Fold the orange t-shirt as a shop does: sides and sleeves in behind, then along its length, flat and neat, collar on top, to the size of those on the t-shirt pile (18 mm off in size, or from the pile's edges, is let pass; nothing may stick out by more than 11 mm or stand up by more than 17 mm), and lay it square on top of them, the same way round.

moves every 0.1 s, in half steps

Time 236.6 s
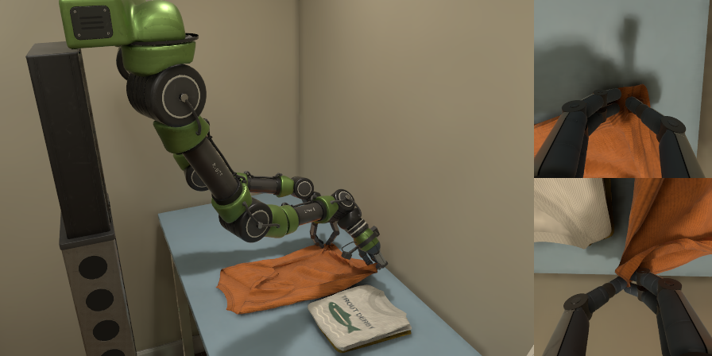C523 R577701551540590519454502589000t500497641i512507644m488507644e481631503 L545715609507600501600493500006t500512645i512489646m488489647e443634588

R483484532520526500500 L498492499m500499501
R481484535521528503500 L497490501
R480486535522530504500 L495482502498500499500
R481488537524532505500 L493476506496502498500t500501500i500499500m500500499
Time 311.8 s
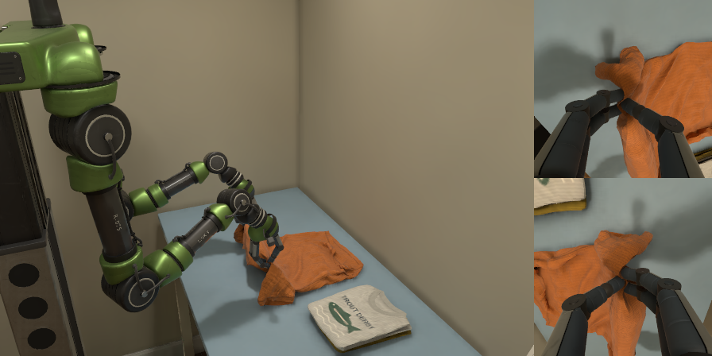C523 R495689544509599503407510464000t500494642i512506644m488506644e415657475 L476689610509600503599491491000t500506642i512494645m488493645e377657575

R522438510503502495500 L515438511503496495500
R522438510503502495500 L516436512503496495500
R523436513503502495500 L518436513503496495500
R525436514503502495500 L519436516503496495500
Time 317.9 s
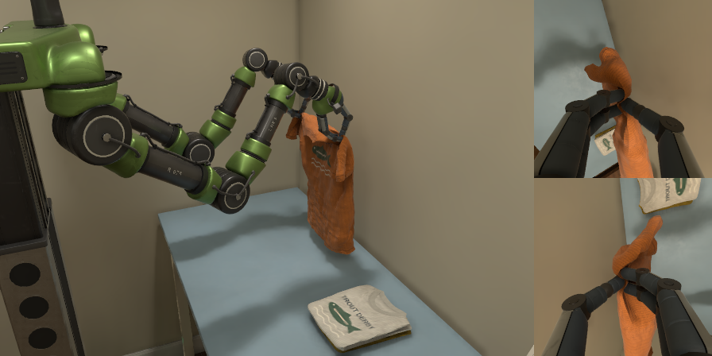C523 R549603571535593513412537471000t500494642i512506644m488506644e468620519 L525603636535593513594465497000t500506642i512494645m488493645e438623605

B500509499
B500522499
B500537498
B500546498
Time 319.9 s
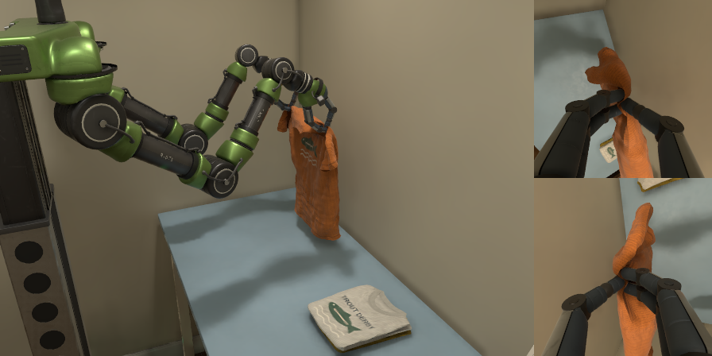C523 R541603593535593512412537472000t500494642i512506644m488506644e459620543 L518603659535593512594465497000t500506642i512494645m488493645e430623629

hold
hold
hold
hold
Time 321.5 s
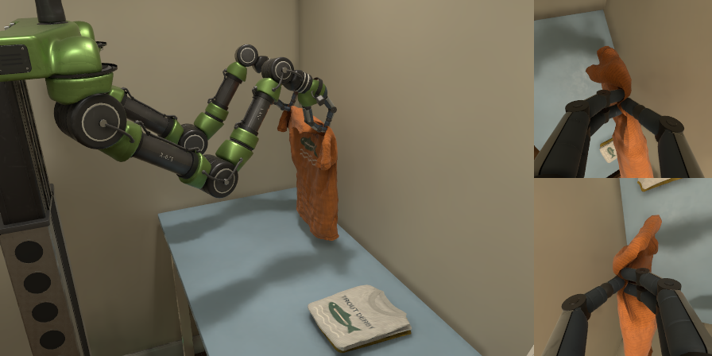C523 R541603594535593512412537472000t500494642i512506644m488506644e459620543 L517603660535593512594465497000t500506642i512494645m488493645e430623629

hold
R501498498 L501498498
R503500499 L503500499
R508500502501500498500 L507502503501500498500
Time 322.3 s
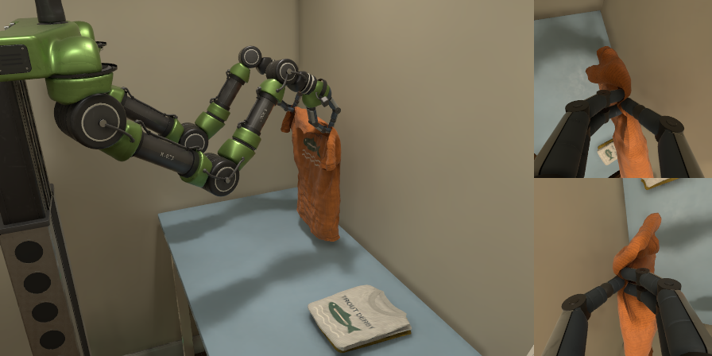C523 R545605596536592513412538472000t500494642i512506644m488506644e460619543 L521605662536593513593464497000t500506642i512494645m488493645e430622629

R526514510 L522514515
R524518509502500496500 L520518514502498496500
R520522509502500496500 L516522514
R515526507 L513524510502498496500
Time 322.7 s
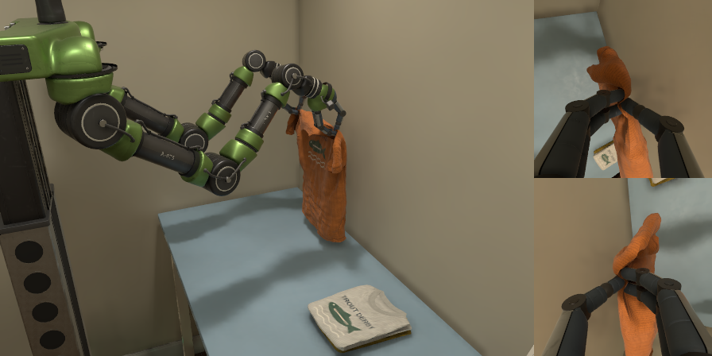C523 R549608598538592513413540472000t500494642i512506644m488506644e460618543 L525608664537592514593463498000t500506642i512494645m488493645e430622630

R511528505 L507526508
R504530500 L503528503
R499530497 L496530500
R486534491 L485534493
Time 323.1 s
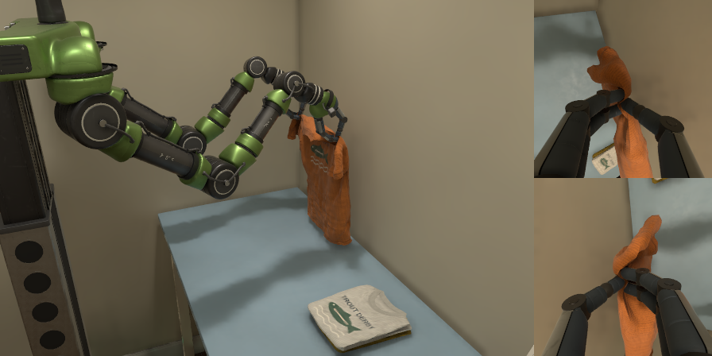C523 R550614598538592513413540472000t500494642i512506644m488506644e459620542 L526614665538591514592462498000t500506642i512494645m488493645e429624629

R475538488 L475538488499500502500
R459542483499500502500 L461542484
R452544480500500504500 L452542480498500504500
R448544478 L447544477
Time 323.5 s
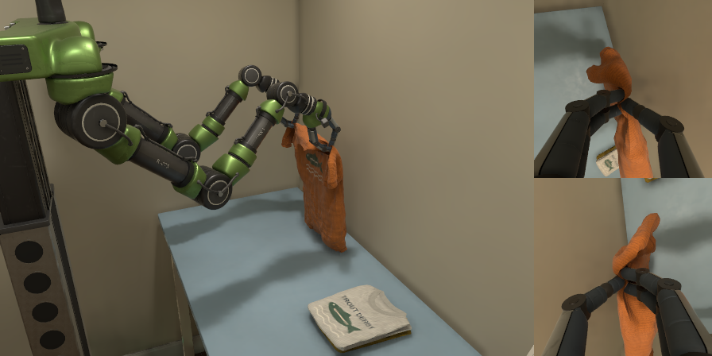C523 R544621596537592513412539472000t500494642i512506644m488506644e455626539 L519621663537592513593463498000t500506642i512494645m488493645e423630627

R449544476498500504500 L447544477498500504500
R451542477497500505500 L450542479499500506500
R453542478 L454540481
R454542481497500505500 L454540481499500506500
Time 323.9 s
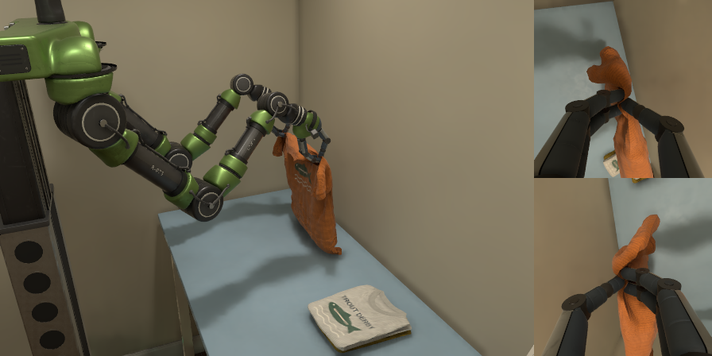C523 R536629593535593513411537472000t500494642i512506644m488506644e449633535 L511629660534593513594466498000t500506642i512494645m488493645e416637624

R454542481 L454542481
R454540481496500505500 L452540480499500506500
R453540478496500505500 L452540480499500506500
R453540478496500505500 L452538480501500507500
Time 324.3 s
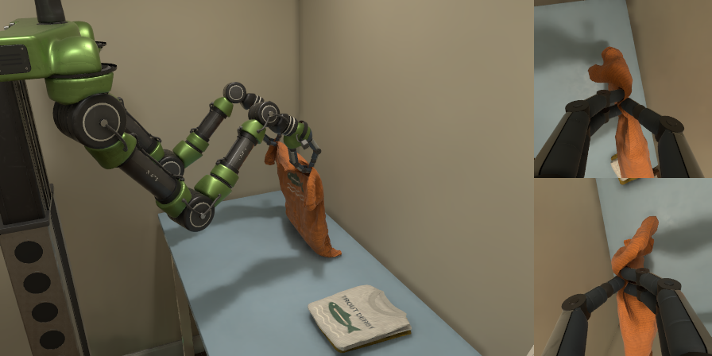C523 R528636590532594511411534471000t500494642i512506644m488506644e443639532 L503636657531594513595469498000t500506642i512494645m488493645e409642620

R452538480496500505500 L452540480501500507500
R452538480496500505500 L452538480501500507500
R452540480494500504500 L452540480501500507500
R452540480494500504500 L451538482501500507500
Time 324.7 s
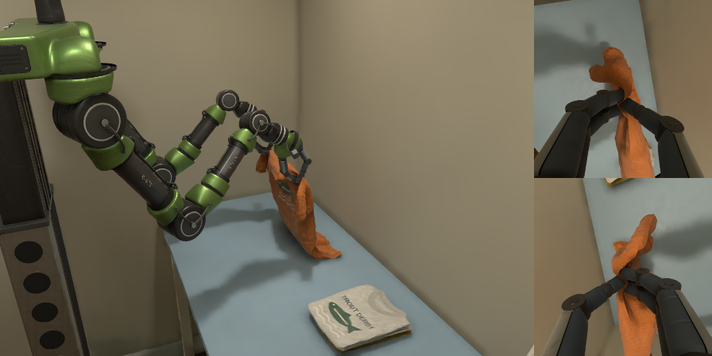C523 R520643587530595508410531470000t500494642i512506644m488506644e437644528 L495643654528595513596472498000t500506642i512494645m488493645e402647617

R452540480494500504500 L452540480501500507500
R450538479495500506500 L452538480501500507500
R450540479495500506500 L450538479501500507500
R452538480496500505500 L450538479501500507500
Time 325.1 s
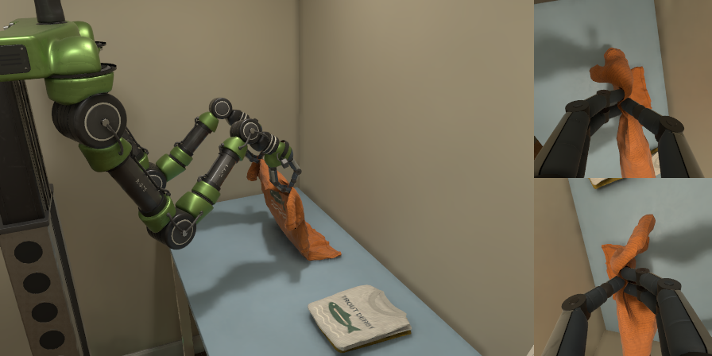C523 R513649585527596505409528469000t500494642i512506644m488506644e431647524 L488649652524596514597476498000t500506642i512494645m488493645e395651613

R452540480494500504500 L450538479501500507500
R450538479494502504500 L452540480501500507500
R450538479493502506500 L452538480501500507500
R452540480493502506500 L452540480501498507500
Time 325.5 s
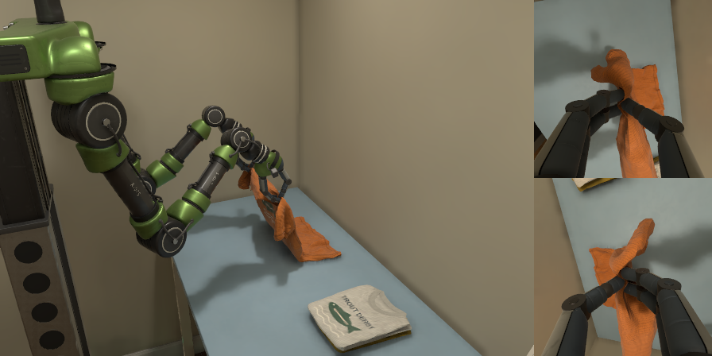C523 R503657581525597501408524469000t500494642i512506644m488506644e425651520 L479657648520597515598480498000t500506642i512494645m488493645e387654609

R452540480493500506500 L452538480501498507500
R452540480 L452540480500498509500
R452540480496500505500 L452538480500500509500
R452538480496500505500 L452538480501500507500
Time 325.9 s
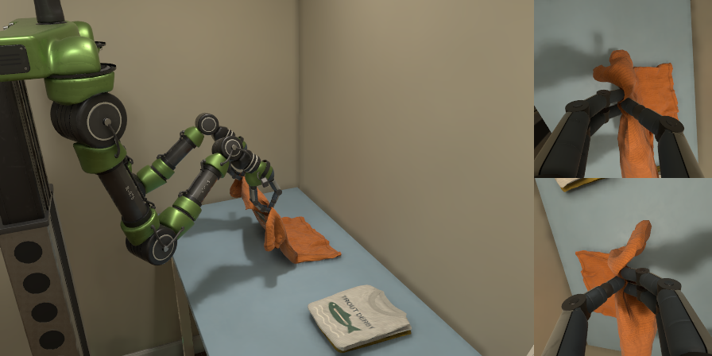C523 R495664578522598498408520468000t500494642i512506644m488506644e419653515 L471664645515598515599485498000t500506642i512494645m488493645e379656605

R454538481495500506500 L452538480501500507500
R454540481493502506500 L452540480501500507500
R454540481493502506500 L454538481503500508500
R452538480493502506500 L454540481503500508500
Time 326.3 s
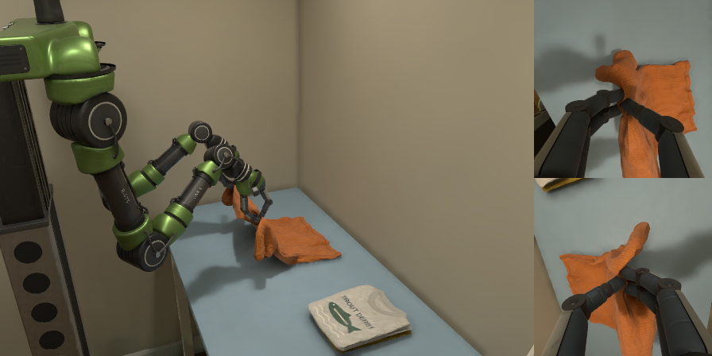C523 R487671575519598495407516468000t500494642i512506644m488506644e414655511 L463670642511598516599489498000t500506642i512494645m488493645e370657601

R452538480 L454538481501498507500
R454538481496500505500 L451538482500498509500
R454540481493500506500 L451538482500498509500
R454538481493500506500 L452538480500500509500
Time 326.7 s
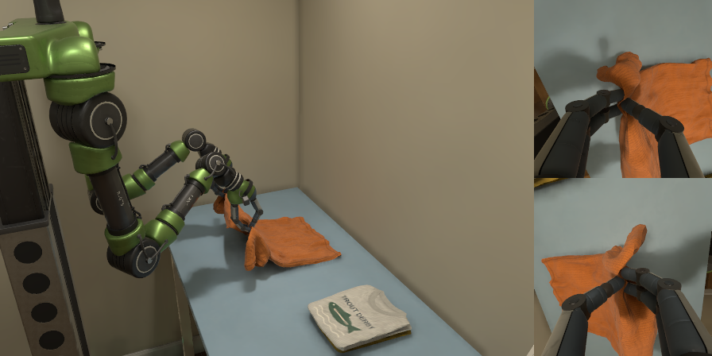C523 R479677572516598491406512467000t500494642i512506644m488506644e409656505 L455677639506598517600494499000t500506642i512494645m488493645e362657597

R454538481493502506500 L456538482501500507500
R457536482494502504500 L457536482501498507500
R461532484496502505500 L461532484501498507500
R465528486496500505500 L465528486501498507500
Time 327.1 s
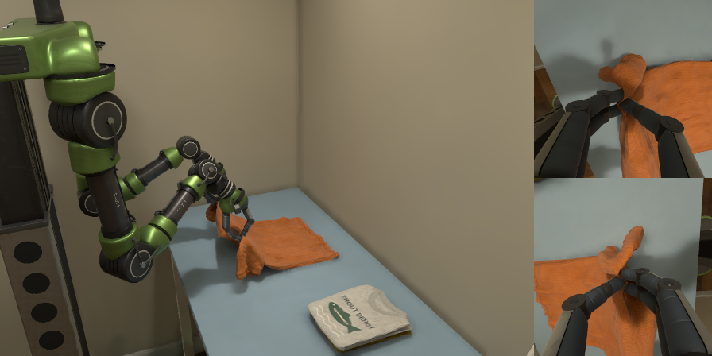C523 R472683570513598488406509468000t500494642i512506644m488506644e406657501 L448683637502598517600498500000t500506642i512494645m488493645e355657594

R471524487496500505500 L470524488502500505500
R476520489 L476520491
R480516491 L480514491501500503500
R485510493497500501500 L485510493
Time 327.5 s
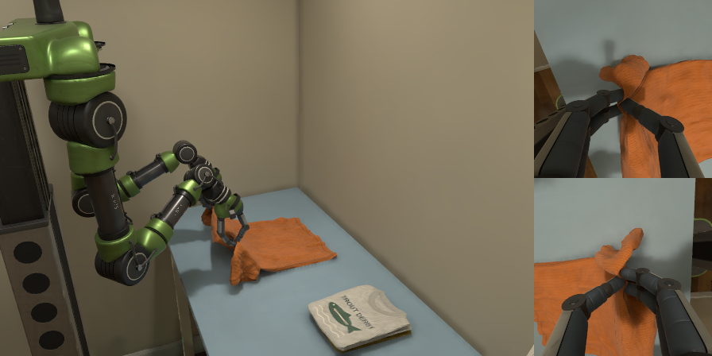C523 R468687568512598486406507468000t500494642i512506644m488506644e404657499 L444687635500598518600500500000t500506642i512494645m488493645e351656592

R489506495 L489506495
hold
hold
hold
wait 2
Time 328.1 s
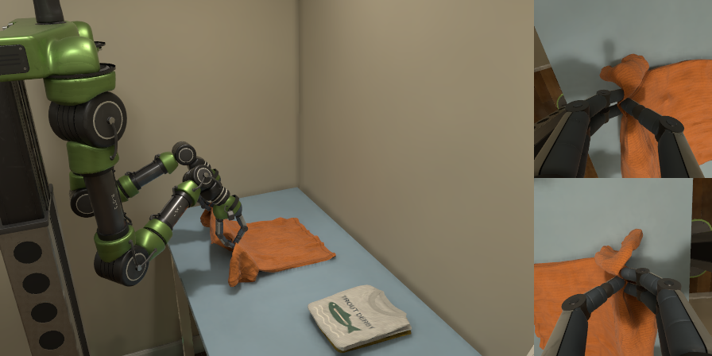C523 R467688568511598485406506468000t500494642i512506644m488506644e404657498 L443688635499598518600501500000t500506642i512494645m488493645e349656591

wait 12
R496500498499502502500 L496500498501500503500
R493502497498502504500 L493502497500500504500
R487506494497502507500 L487506494500498509500
R482508492493502510500 L483510490499498513500
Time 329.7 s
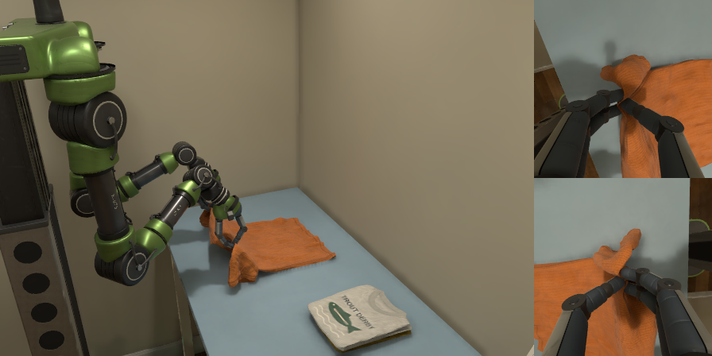C523 R467688568509598484405504468000t500494642i512506644m488506644e404657498 L442688634497598518600503500000t500506642i512494645m488493645e350656592

R477512492492502512500 L479512488500496515500
R476514491491504514500 L477514487499496517500
R475516493491504514500 L479516488497496516500
R478516494492504512500 L482516487498498514500
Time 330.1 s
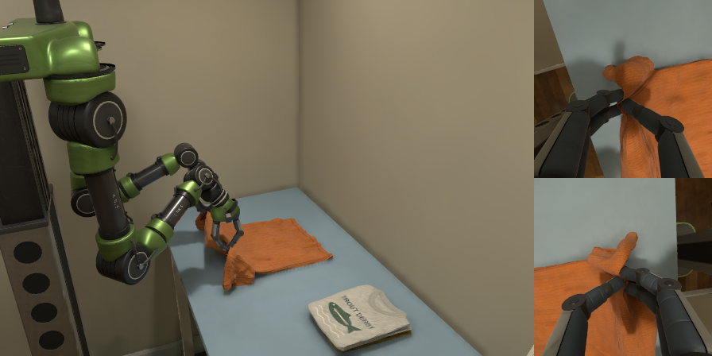C523 R463690567502598480405495470000t500494642i512506644m488506644e405657500 L438691633488598517599512502000t500506642i512494645m488493645e350656592

R482518496494502513500 L485516489497498512500
R486518498495502511500 L488518488497498512500
R489518499496502509500 L493518490498498510500
R492518503497502507500 L497518492498498508500
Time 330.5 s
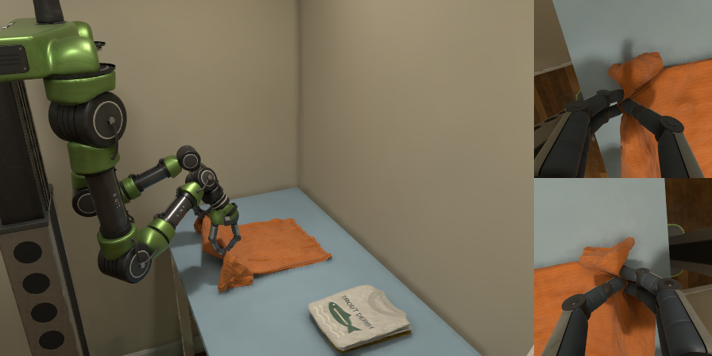C523 R460694566495597477405488472000t500494642i512506644m488506644e405657501 L436694631481597515598519503000t500506642i512494645m488493645e351656593

R494520504499502506500 L499518493497498505500
R496520505499502506500 L500520491497498505500
R497520505501502507500 L502520492496498505500
R497520507 L502520490496500505500
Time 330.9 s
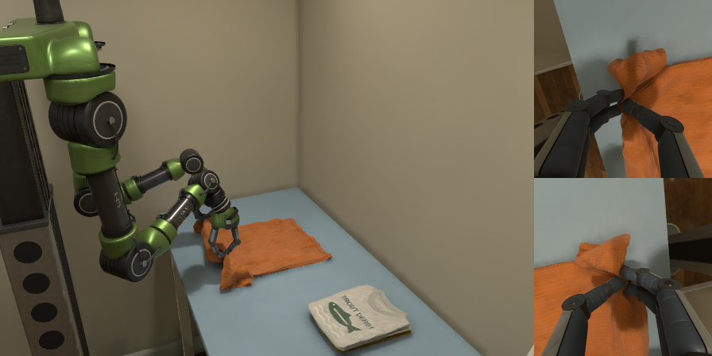C523 R459697567491597476405484473000t500494642i512506644m488506644e406657502 L436697630477596513597523504000t500506642i512494645m488493645e352656594

R496522509502500505500 L504522491494500504500
R498522510502500505500 L505522489495500502500
R498522510504500506500 L505522489493498501500
R498522510504502506500 L506522487
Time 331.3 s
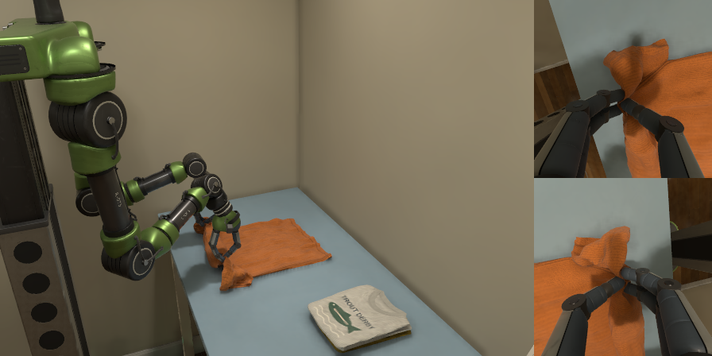C523 R459701569487596477406481473000t500494642i512506644m488506644e407657503 L437701628475596510597525503000t500506642i512494645m488493645e353657594

R497520512505500504500 L505522489494500499500
R499520511505500503500 L507520490494500499500
R498514508505500503500 L504516491
R499510506 L503510493
